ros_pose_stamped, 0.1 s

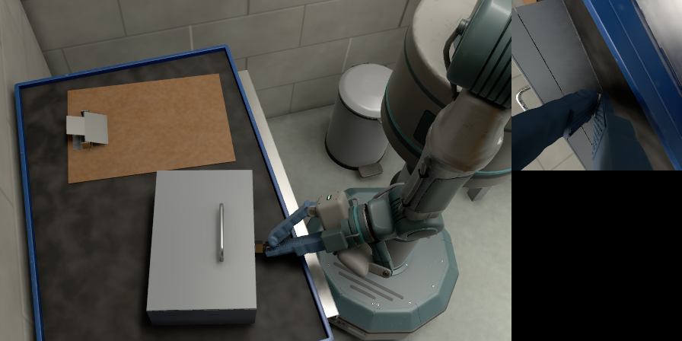R 505 -205 31, 47 -75 -47, 36 65 -67, 2. Camera 873 -76 908, -47 -22 -85, -48 88 4
pose: {position: {x: 0.5054, y: -0.2049, z: 0.0306}, orientation: {x: 0.066, y: 0.855, z: -0.415, w: 0.305}}
gripper: {position: 0.0025}

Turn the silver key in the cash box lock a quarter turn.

pose: {position: {x: 0.5052, y: -0.2041, z: 0.0276}, orientation: {x: 0.018, y: 0.861, z: -0.449, w: 0.240}}
gripper: {position: 0.0000}
